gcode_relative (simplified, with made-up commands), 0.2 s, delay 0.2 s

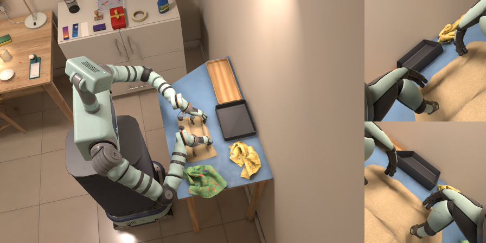R 489 -84 32, 0 18 -98, 100 -5 -1, 51, tips 13 7 105, 18 71 106, 4 69 105. L 498 50 33, -2 -18 -98, -100 5 1, 48, tips 13 -12 104, 18 -73 105, 4 -71 106. Base. Camera 356 -901 1616, 3 53 -85, 98 -20 -9

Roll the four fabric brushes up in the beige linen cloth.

T1 G91 G1 X3.2 Y-4.7 Z0.4 A-1.3 B-0.3 C-0.1 S33.5
T1 M100 (thumb) 0.0 -2.5 0.1
T1 M100 (index) 0.0 -2.1 0.1
T1 M100 (middle) 0.0 -1.4 0.0
T2 G91 G1 X3.4 Y3.3 Z1.0 A1.4 B-0.2 C0.2 S32.5
T2 M100 (middle) 0.0 1.2 0.1
